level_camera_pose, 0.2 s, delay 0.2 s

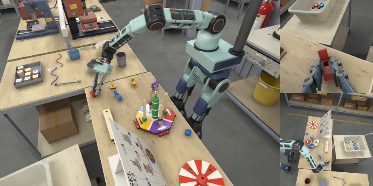R -296 712 787, -35 69 -64, -88 0 48, 19. Base. Camera 743, -2 68 73, 100 3 0
R426678447465569436412500548019 B500500500

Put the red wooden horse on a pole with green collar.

R429669445462569439415500553008
